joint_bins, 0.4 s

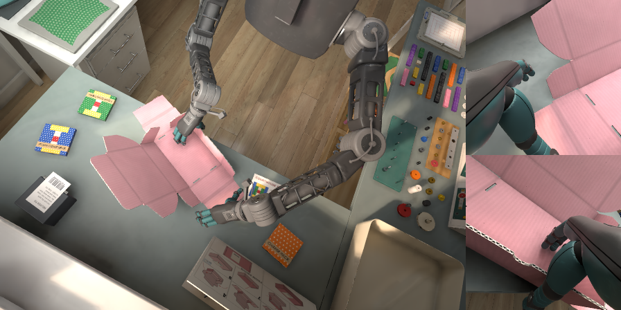R joints 12 12 -34 114 -6 -98 51, 466 -98 803, -13 5 -99, 94 -30 -14, 85, tips 16 -4 124, 21 94 126, 5 99 124, -12 91 122. L joints 70 34 -81 65 102 -54 4, 639 133 859, -37 -33 -87, -87 46 19, 96, tips 15 36 106, 21 -130 107, 4 -130 108, -13 -131 104. Torso joints 399. Base. Camera 831 167 1814, -36 -8 -93, -53 84 13

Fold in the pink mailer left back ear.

128 128 128 128 128 128 128 223 128 128 128 128 128 128 128 128 128 128 128 128 113 115 129 115 133 144 173 255 128 128 128 128 128 128 128 128 128 128 128 128 128 128 128 128
